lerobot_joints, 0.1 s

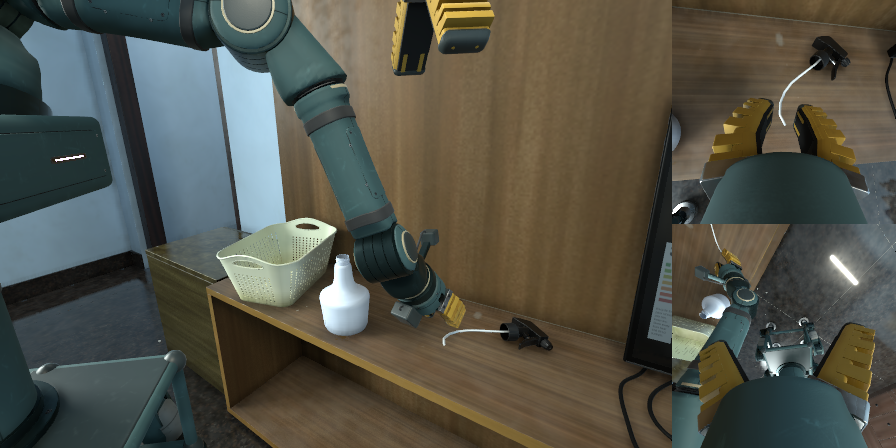R joints -30 48 -20 92 -6 47 19, 579 -41 452, 0 0 -100, 0 -100 0, 87. L joints -4 97 -10 65 63 -38 -30, 672 148 91, 57 38 -73, 59 -80 4, 26. Torso joints 32. Camera 462 -367 411, 8 96 -28, 99 -10 -6
{"right_j1.pos": -29.8, "right_j2.pos": 48.1, "right_j3.pos": -20.4, "right_j4.pos": 92.4, "right_j5.pos": -5.9, "right_j6.pos": 46.9, "right_j7.pos": 19.4, "right_grip.pos": 100, "left_j1.pos": -3.6, "left_j2.pos": 96.5, "left_j3.pos": -10.0, "left_j4.pos": 65.2, "left_j5.pos": 62.8, "left_j6.pos": -38.2, "left_j7.pos": -30.3, "left_grip.pos": 29, "t1.pos": 31.9}

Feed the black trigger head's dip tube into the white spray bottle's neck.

{"right_j1.pos": -29.8, "right_j2.pos": 48.1, "right_j3.pos": -20.4, "right_j4.pos": 92.4, "right_j5.pos": -5.9, "right_j6.pos": 46.9, "right_j7.pos": 19.4, "right_grip.pos": 100, "left_j1.pos": -1.9, "left_j2.pos": 101.3, "left_j3.pos": -10.3, "left_j4.pos": 58.1, "left_j5.pos": 64.1, "left_j6.pos": -36.9, "left_j7.pos": -33.1, "left_grip.pos": 24, "t1.pos": 31.8}
